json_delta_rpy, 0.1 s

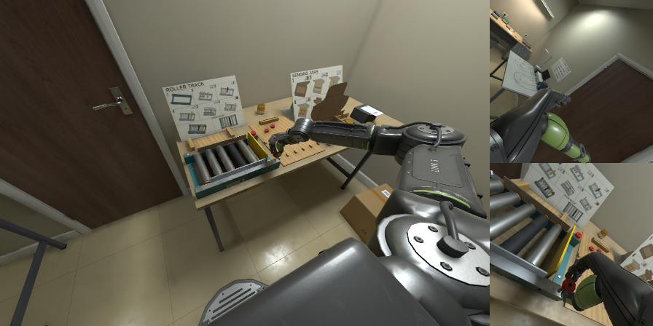R 528 -405 100, 0 0 -100, 100 -8 0, 22, tips 16 28 124, 24 64 125, 5 65 125, -10 43 56, -22 42 51. L 382 341 622, 99 -15 3, -15 -99 -2, 96, tips 15 12 123, 21 -106 124, 4 -106 125, -13 -107 122, -28 -104 102. Base. Head -26 47. Camera 93 -35 626, 61 -30 -73, -43 -90 0

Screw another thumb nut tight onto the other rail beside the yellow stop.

{"right": {"position": {"x": -2.9, "y": 2.9, "z": -2.3}, "grip": 0.07}}
